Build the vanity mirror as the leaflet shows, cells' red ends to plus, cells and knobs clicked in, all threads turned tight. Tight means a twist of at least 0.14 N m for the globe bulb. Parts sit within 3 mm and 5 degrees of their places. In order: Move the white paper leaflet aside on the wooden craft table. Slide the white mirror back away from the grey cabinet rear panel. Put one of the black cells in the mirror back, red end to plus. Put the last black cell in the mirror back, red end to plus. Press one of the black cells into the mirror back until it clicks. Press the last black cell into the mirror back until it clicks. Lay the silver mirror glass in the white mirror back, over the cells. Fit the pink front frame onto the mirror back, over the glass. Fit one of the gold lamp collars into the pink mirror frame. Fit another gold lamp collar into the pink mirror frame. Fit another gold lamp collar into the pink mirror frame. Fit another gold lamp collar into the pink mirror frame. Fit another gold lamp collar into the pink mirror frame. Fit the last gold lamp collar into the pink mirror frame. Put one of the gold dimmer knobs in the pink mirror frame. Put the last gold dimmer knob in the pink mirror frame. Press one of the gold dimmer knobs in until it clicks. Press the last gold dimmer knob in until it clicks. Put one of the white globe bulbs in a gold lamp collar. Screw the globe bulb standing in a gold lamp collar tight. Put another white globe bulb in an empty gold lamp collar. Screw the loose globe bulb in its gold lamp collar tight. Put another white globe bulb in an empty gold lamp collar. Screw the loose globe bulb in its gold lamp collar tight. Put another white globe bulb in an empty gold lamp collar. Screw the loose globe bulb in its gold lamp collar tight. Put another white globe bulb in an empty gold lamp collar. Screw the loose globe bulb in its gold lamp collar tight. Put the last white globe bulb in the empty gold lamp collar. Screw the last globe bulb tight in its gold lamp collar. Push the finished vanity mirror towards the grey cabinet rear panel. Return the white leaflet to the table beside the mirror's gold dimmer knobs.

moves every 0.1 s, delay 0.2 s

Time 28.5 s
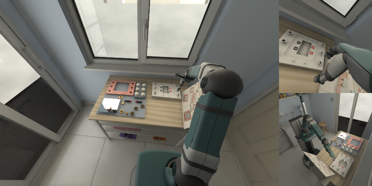C547 R584646407487599492540513591076t515501624i521592625m504592625e561548310 E507547

R471539514505488494500
R478536510503491496500
R483531508502494498500
R490518504501497499500
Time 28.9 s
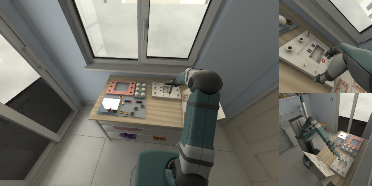C547 R570663414499600498519502598076t515501624i521592625m504592625e557556319 E507547

R496506501
hold
hold
R503513502501501500500
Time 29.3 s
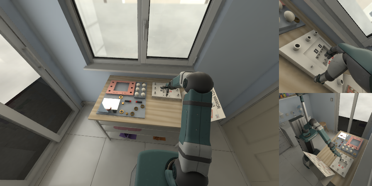C547 R567669416500600500514500599076t515501624i521592625m504592625e556559321 E507547

R506524504501502500500
R505526504
R503520502t500506500i500494500m500495500
R501517499
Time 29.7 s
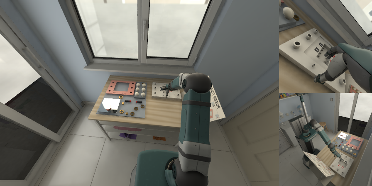C547 R568676417500600500516500599076t515501624i521592625m504592625e557563325 E507547

R501515500t500506500i500494500m500495500
R500510500t500505500i500494500m500495500
R500503500t500505500i500494500m500495500
Rt500500501i500495500m500495500
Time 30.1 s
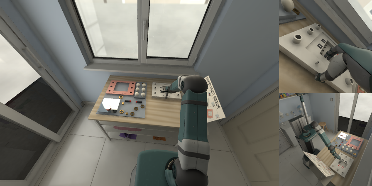C547 R569683417500600500516500599064t515507624i521586625m504587625e558567327 E507547

Rt500503500i500498500m500499500
Rt501512500i500493500m500498500
Rt501520498i500489499m500496499
Rt501522498i500487499m500494499
Ri500486499m500493499
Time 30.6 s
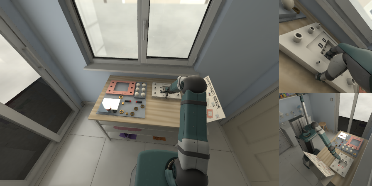C547 R569683417500600500516500599060t515509625i521583625m504584625e558567327 E507547

R500500498
R497500488500500500500m500493499
R493500475
R490500466i499483498m500490498
R489501464499499500500
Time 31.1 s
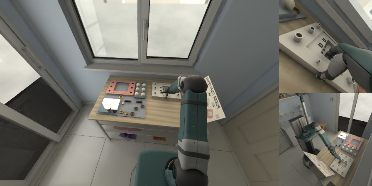C547 R568683414500600501516499599059t515512625i521586625m504587625e557564325 E507547

R489501465
R489501465499499500500
R489500464
R489500464499499500500
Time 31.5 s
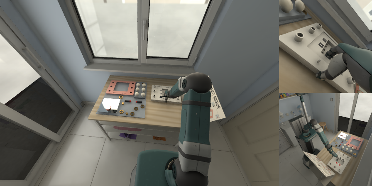C547 R564683401500600501515499599059t515513625i520586625m503587625e556558320 E507547

R489501465499499500500
R489501465499499500500
R489501464499499500500t499516498i501481499m501489499
R489501464499498500500
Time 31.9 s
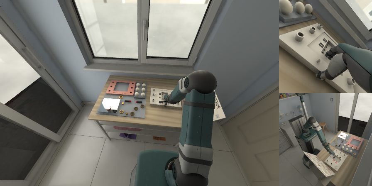C547 R560683388500600501514499599058t516513625i520586625m503587625e554553316 E507547

R489501465
R490501469t499512499i500486499m501492499
R493501479t500504500i500495500m500497500
R496501490t500499500i500501500m500501500
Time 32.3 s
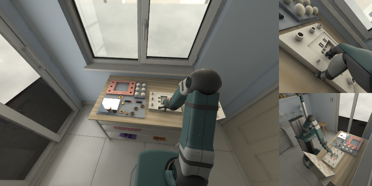C547 R557683375500600502513498599059t516513625i521586626m504587625e553549312 E507547

Rt500496500i500503500m500502500
R498500497499499500500t500494500i500504500m500504500
Rt500492500i500504500m500504500
Ri500503500m500503500
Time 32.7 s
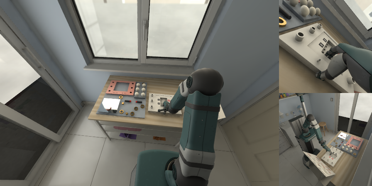C547 R556683371500600501512499599065t516511625i521590625m504590626e553548311 E507547

R499500500i500501500m500501500
Ri500497500m500497500
Rt499499500
hold
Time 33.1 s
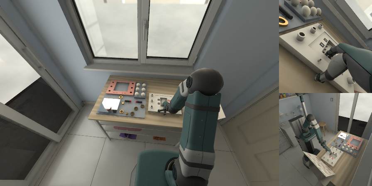C547 R556683371500600501512499599073t516504625i521591625m504592626e553548311 E507547

hold
R500499502
R501496504m501498500
R501489504m501499500
R500480502
R498471500
